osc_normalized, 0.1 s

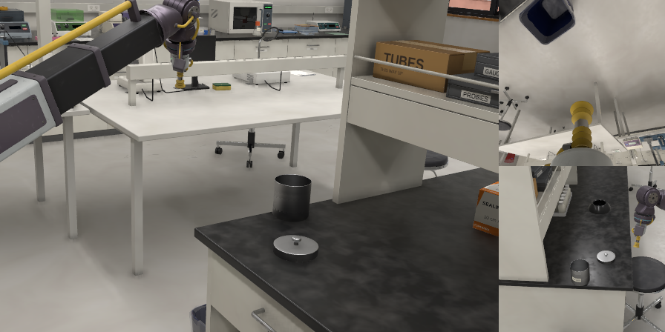R 323 685 1124, -10 33 -94, -87 -49 -8, 40. Camera 761 -693 1403, -18 93 -31, 98 20 5

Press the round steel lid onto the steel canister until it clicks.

[0.100, -0.001, -0.080, -0.008, -0.065, 0.078, -1.00]
